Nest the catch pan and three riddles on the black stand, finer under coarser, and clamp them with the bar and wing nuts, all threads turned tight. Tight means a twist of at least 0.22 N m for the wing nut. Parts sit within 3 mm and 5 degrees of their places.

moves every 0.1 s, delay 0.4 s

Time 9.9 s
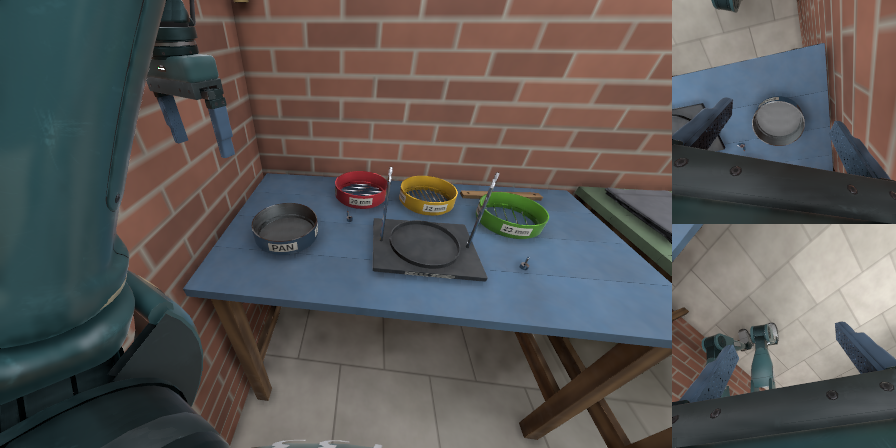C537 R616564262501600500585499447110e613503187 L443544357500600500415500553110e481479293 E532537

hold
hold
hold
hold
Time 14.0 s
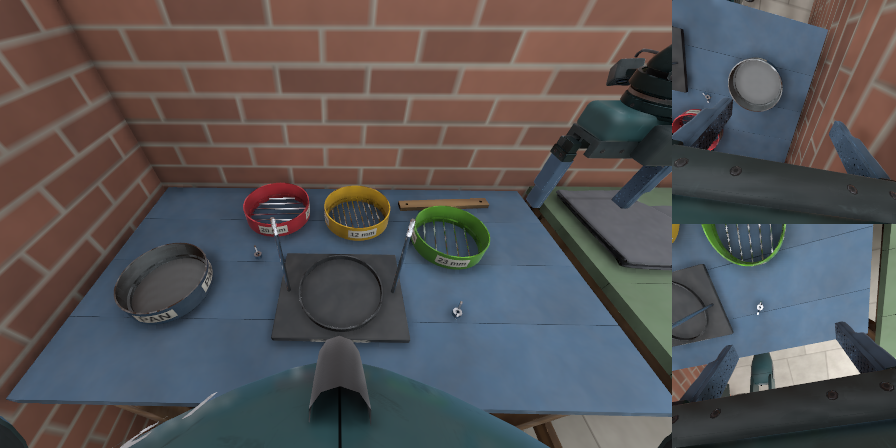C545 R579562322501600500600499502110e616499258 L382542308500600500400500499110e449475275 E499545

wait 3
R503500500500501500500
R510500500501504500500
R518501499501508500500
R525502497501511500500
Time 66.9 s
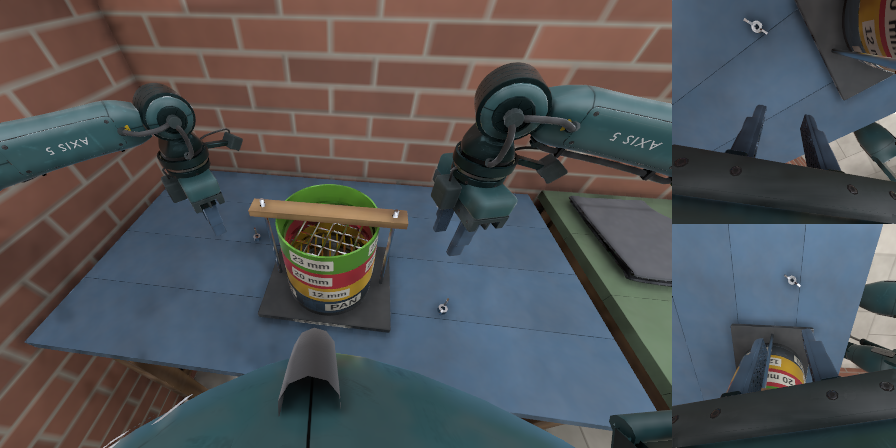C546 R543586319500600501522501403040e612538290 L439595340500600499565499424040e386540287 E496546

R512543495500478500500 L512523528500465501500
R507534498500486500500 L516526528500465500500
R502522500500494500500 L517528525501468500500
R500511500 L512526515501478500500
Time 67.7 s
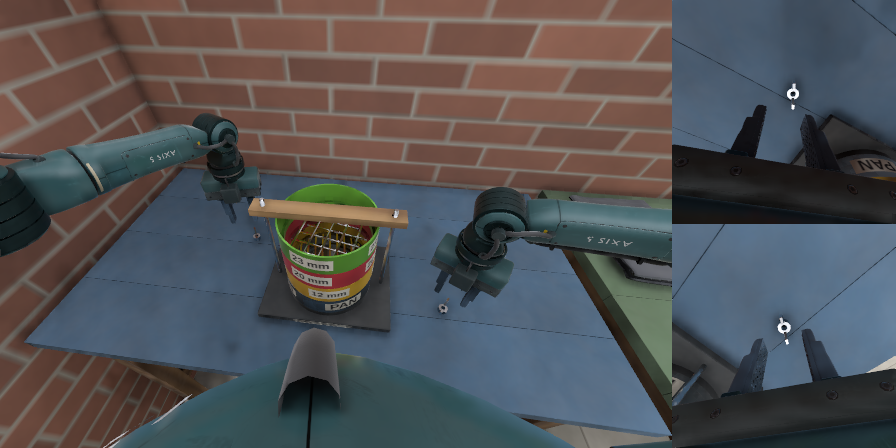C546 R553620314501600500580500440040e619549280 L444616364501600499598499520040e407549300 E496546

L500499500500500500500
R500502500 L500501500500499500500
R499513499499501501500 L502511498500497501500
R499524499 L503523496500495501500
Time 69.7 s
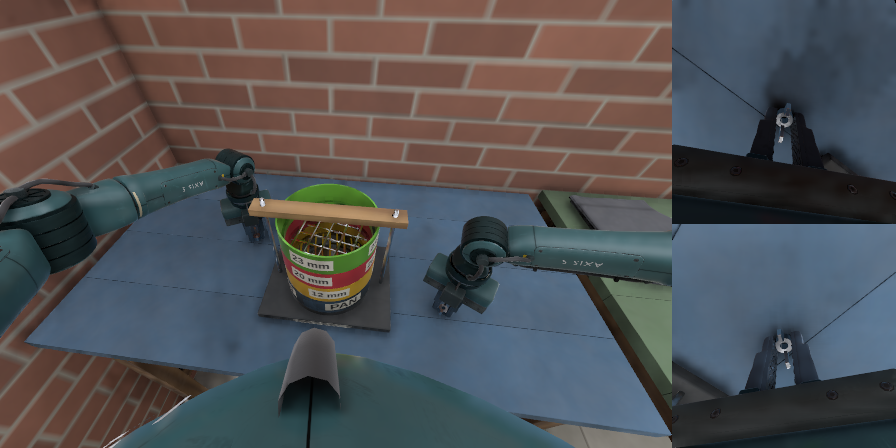C546 R553633314500600500579501439017e617554281 L447633364500600499594500535017e412557301 E496546

R490453504500490500500e497483507 L507454490500503500500
R487451506500487500500e494482511 L510451487500504500500
R485451508500485500500e491483514 L511451485499504500500
R484451509499484500500e489483516 L512451483499505500500
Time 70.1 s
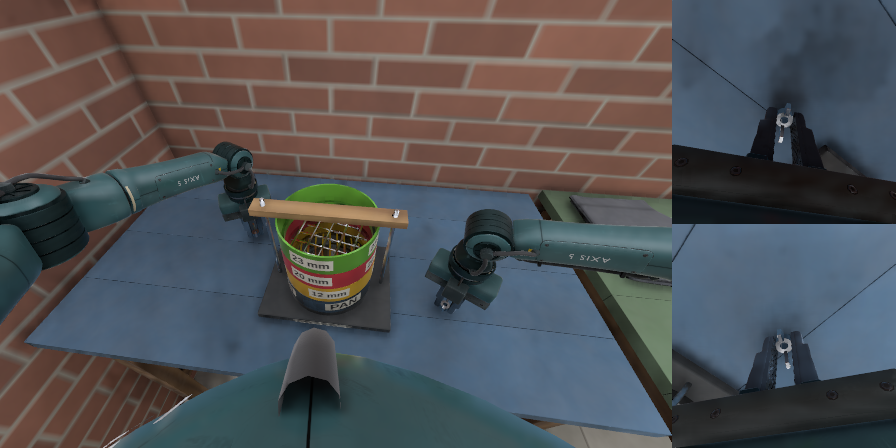C546 R553628314499600500580501440017e618552281 L447627364500600499594500535017e410554301 E496546

R484451509500483500500e487481517 L512451483499505500500
R484452508500483500500 L511451484499505500500
R484451508500482499500 L511451484499505500500
R484452509500482499500 L512451484499505500500
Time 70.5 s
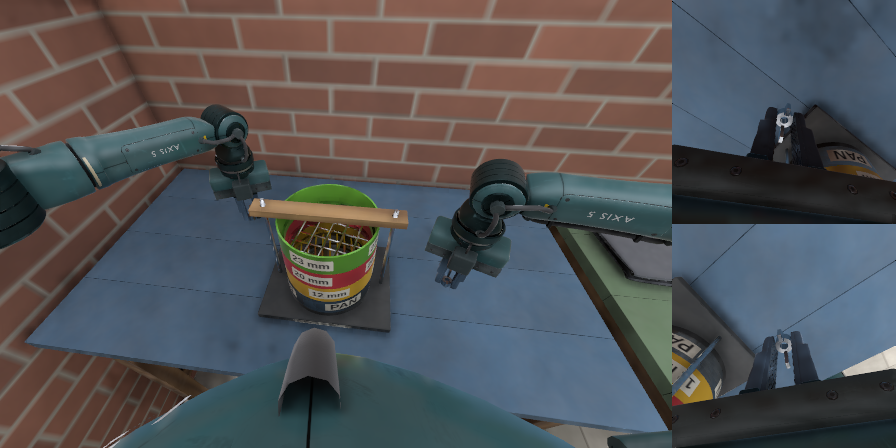C546 R548607317500600501589501455017e616545285 L450607359500600500595500530017e404544300 E496546

R483453509500483500500 L513453483500505500500
R479456512500484500500 L516457478500505500500
R474463515500485500500e471479520 L520464473499505500500
R470482517500488500500 L522483470499504500500
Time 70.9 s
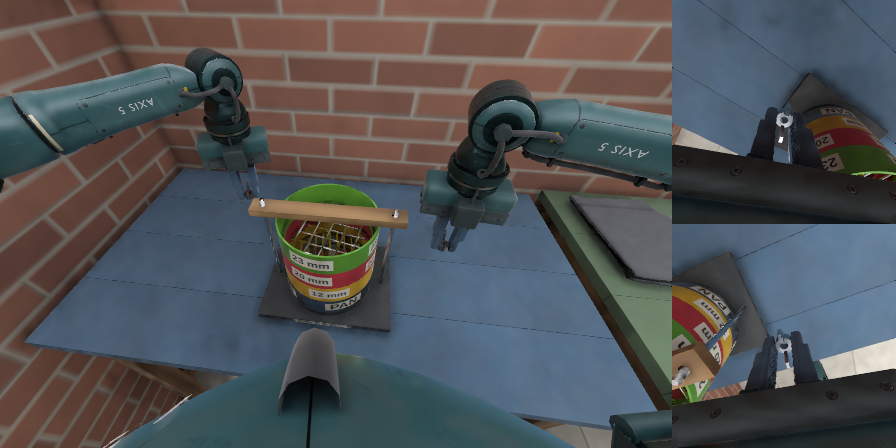C546 R541585320501600501598500480017e610536292 L455585351500600499597500523017e402534299 E496546

R470500517500490500500 L521500470500503500500
R481514511 L514513481
R494518504 L505518494
R500512501 L500513500499500499500
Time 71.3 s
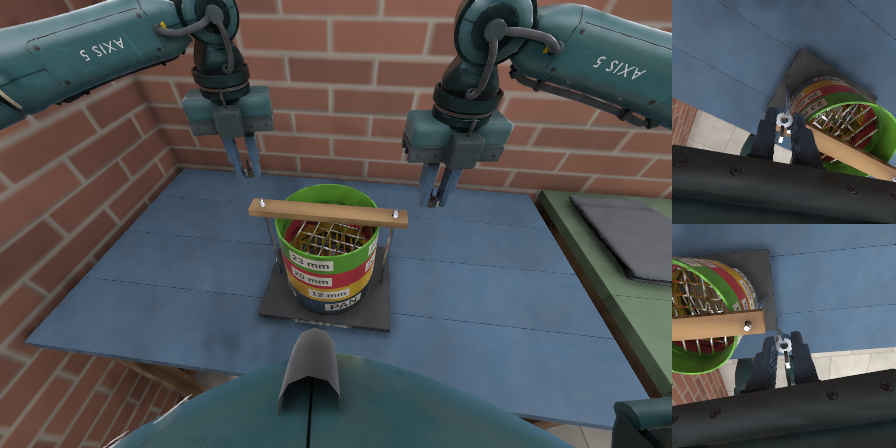C546 R531566326501600501600499505017e600528300 L462566342500600499599500515017e403526298 E496546

R500504500500500500500
hold
L500500500
R501500500
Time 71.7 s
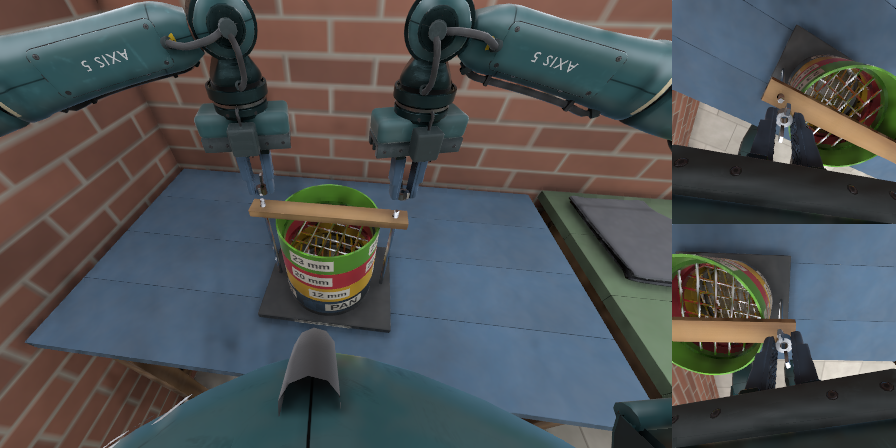C546 R523570330501600501599499514017e592529305 L468570333500600499599500513017e403527298 E496546

L499501501
L498502502500500501500
L497503503
L498503503
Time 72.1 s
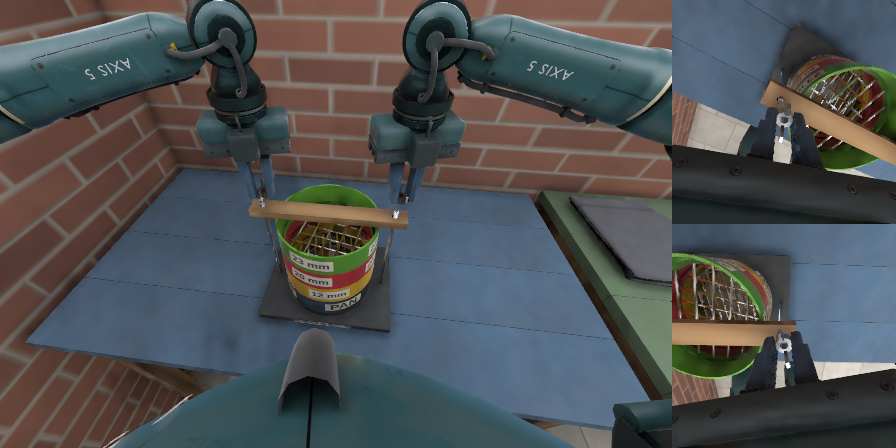C546 R523571330501600501599499514017e592530305 L468571333501600499599499512017e403528298 E496546

L498502503
L498502502
L498503501
L499504500
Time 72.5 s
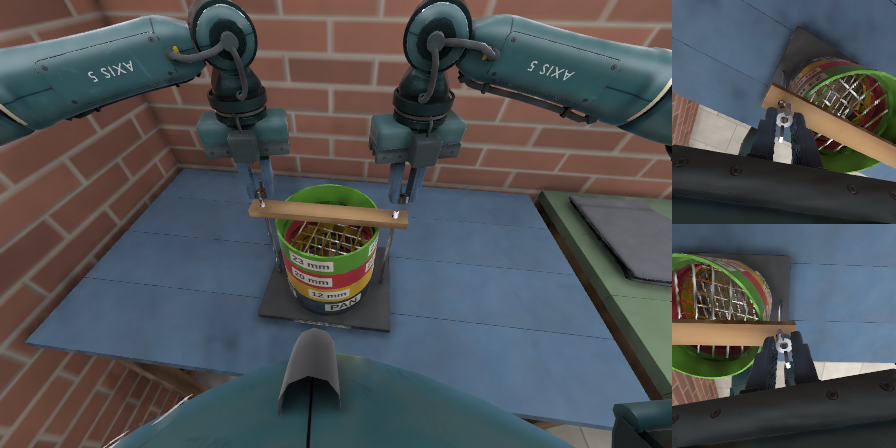C546 R523571330501600501599499514017e593530305 L467572334500600499599500512017e403528298 E496546

L500505500
L500505500
L500504500
L500504500
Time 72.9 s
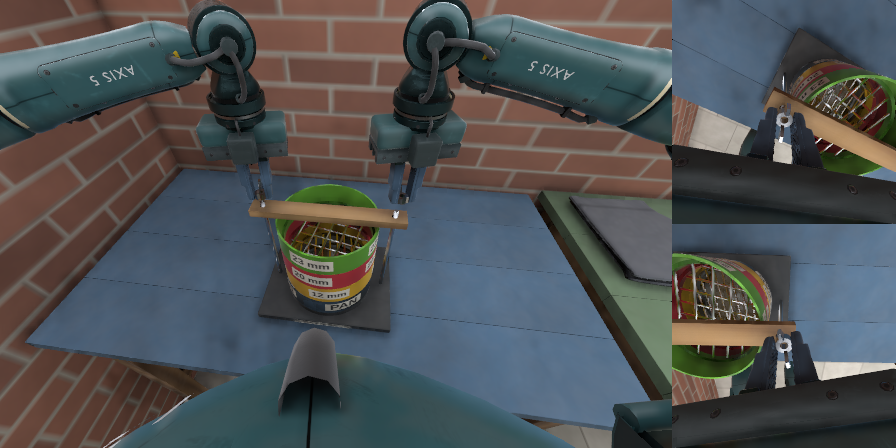C546 R523571330501600501599499514017e593530305 L467573335500600499599500513017e403529298 E496546

L500505500
L500505500
hold
hold
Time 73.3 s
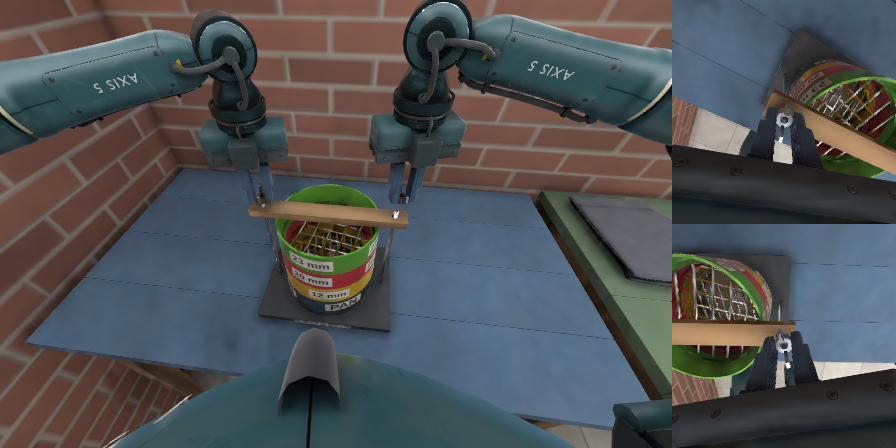C546 R523571330501600501599499514017e593530305 L466575335500600499599500512017e402530298 E496546

hold
R499501499500500501500
R498503498
R498503497
R497503497
R497503497
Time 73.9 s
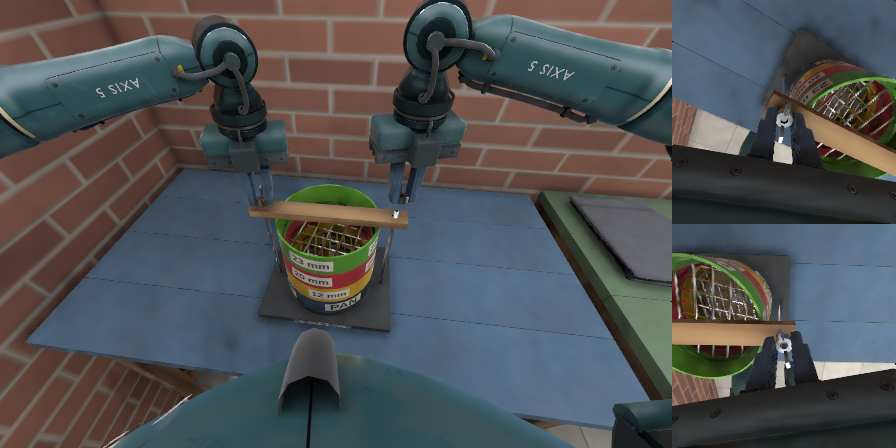C546 R523571330501600501599499514017e593530305 L466576335500600499599500512017e402530298 E496546

R498504498
R499504499
R500505500
R500505500
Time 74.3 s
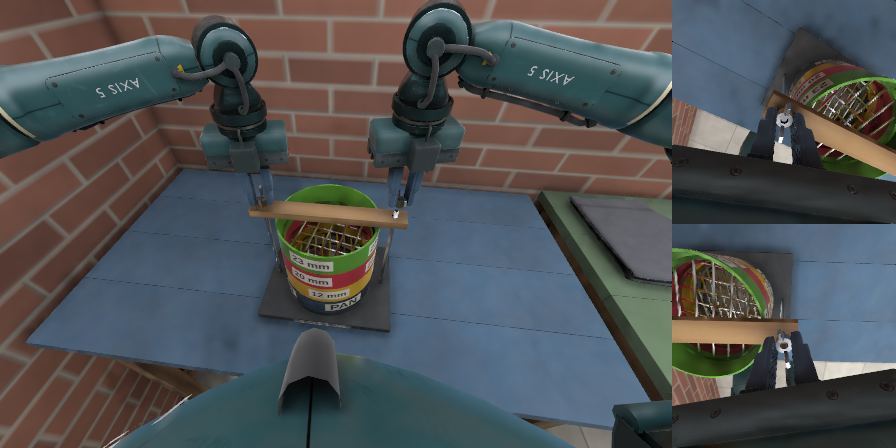C546 R522572329500600501599500514017e593530305 L466576335500600499599500512017e402530298 E496546

R500505500
R500505500
R500505500
R500505501
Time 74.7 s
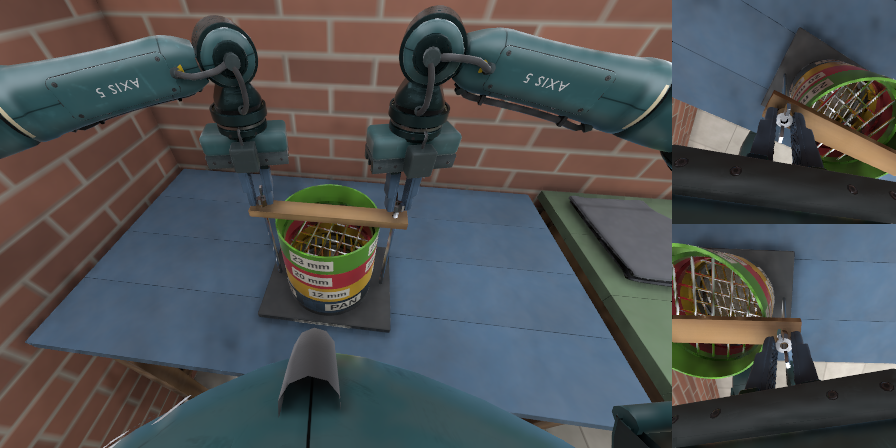C546 R522574328500600501599500514017e593531305 L466576335500600499599500512017e402530298 E496546

R500504501
R500503501
hold
hold
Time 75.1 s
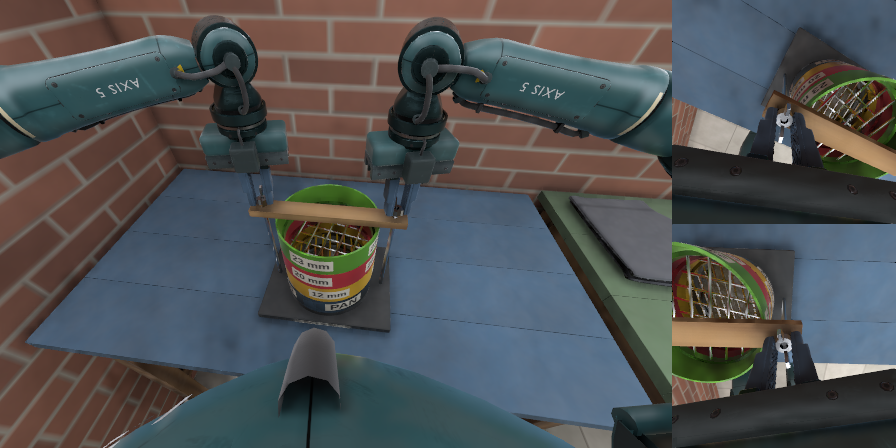C546 R522576328500600501599500514017e593532305 L466576335500600499599500512017e402530298 E496546

R500500501
hold
hold
hold
R500500501500500500537 L500502500500500500537
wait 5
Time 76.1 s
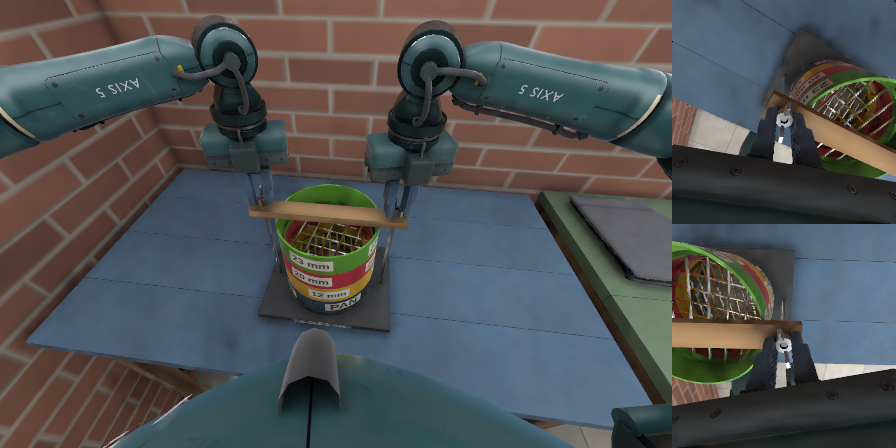C546 R522577328500600500599500514017e593532305 L466576335500600499599500512017e402530298 E496546

hold
hold
hold
hold
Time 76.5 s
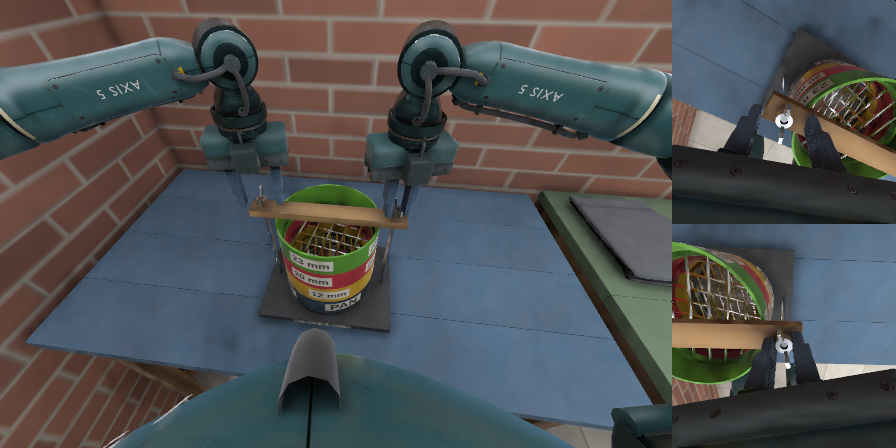C546 R522577328500600500599500514024e593532305 L466577335500600499599500512053e402531298 E496546

R503500504 L497500496
R510500516 L489500484501500499500
R518499521500500501500 L481499478
R525499513 L474500486
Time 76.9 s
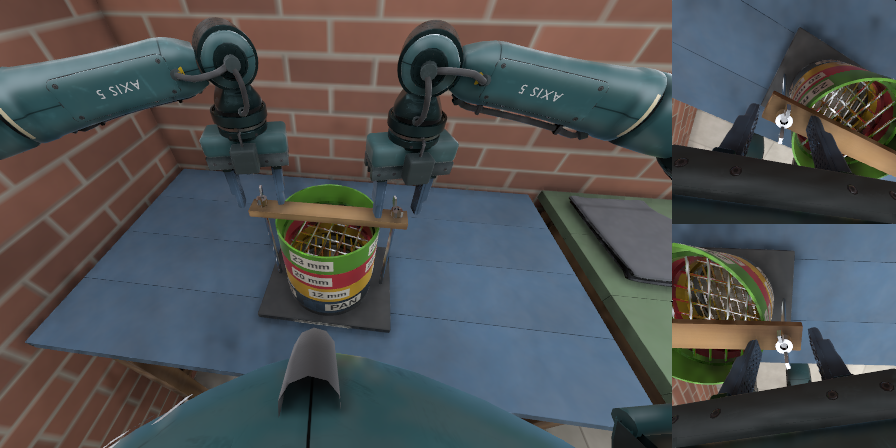C546 R522577328500600501599500514054e593532305 L466577335500600499599500512054e402531298 E496546

R527500499 L474500501
R523500482 L478500518
R511500471 L489500528
R494501470 L505500530
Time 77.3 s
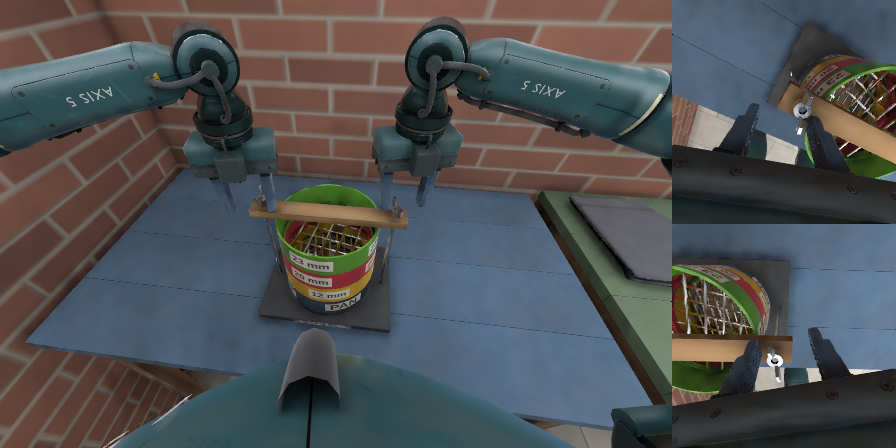C546 R526576334500600500599500514054e595533304 L462576329501600500599499512054e396531294 E496546

R481501480 L518501521
R474501498 L525501503
R477500514 L523501486
R487500527e483496511 L514500472
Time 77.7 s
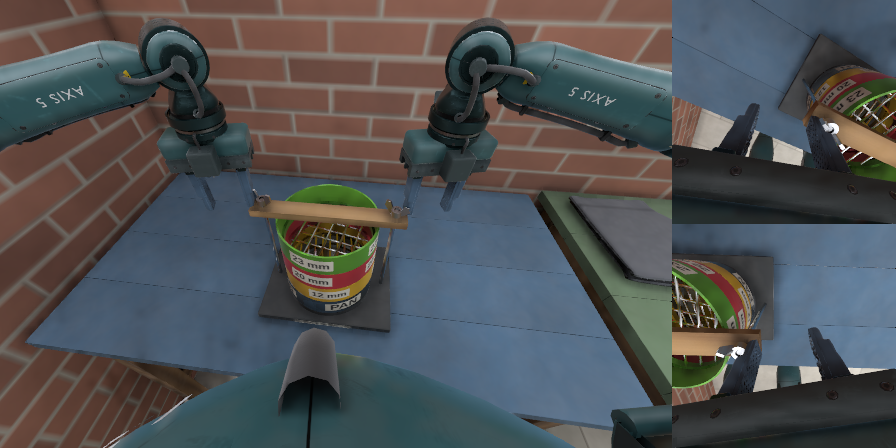C546 R534576328499600501599500514054e603534298 L454576335501600500599499512054e393532292 E496546

R502500531 L499500469
R517500523 L483500477
R525500507 L475501493
R524500488 L476501511
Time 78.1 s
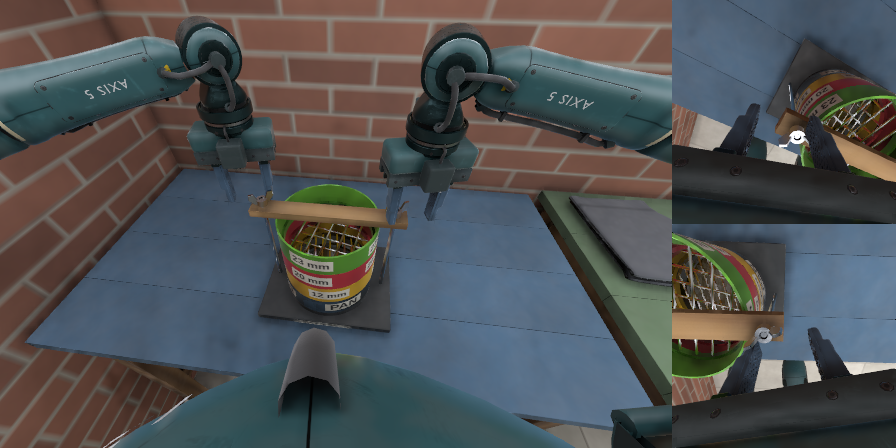C546 R527577325500600501599500514053e597533303 L461577339500600500599500512053e400532297 E496546

R515501474 L484500525
R500501469 L499500531
R486501475 L513500526
R476500491 L524501510
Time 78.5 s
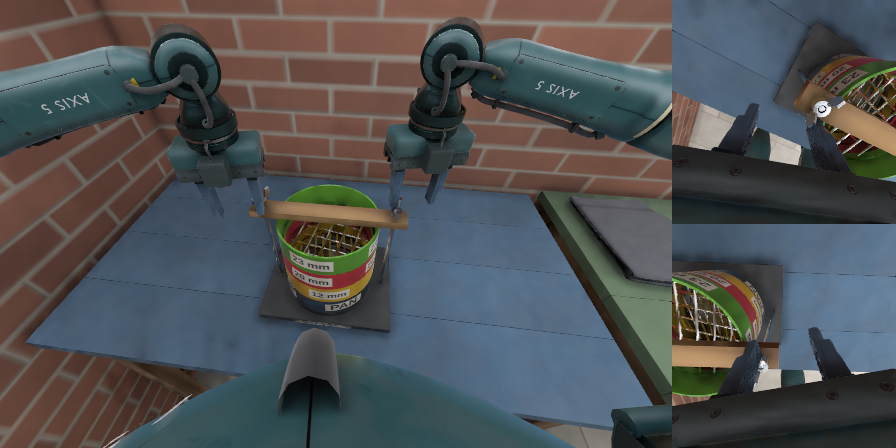C546 R531577335500600500599500514055e598533302 L457577329501600500599499512055e392532292 E496546

R475500508 L525501492
R483500524 L518501476
R496500530 L505500469
R512500526 L488500473e480498486
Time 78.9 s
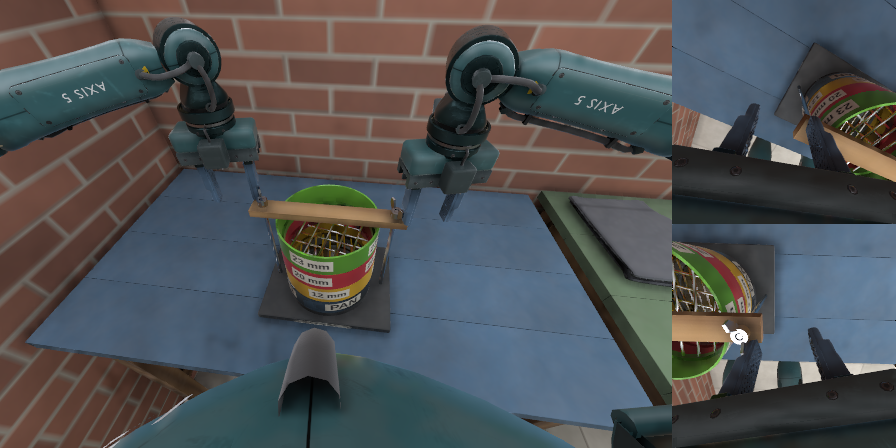C546 R532577324500600501599500514053e602534299 L456577340501600499599499512053e396532295 E496546

R522500513 L477500487
R526500495e523498484 L475500506
R520500479 L480500521
R506500470 L494500530
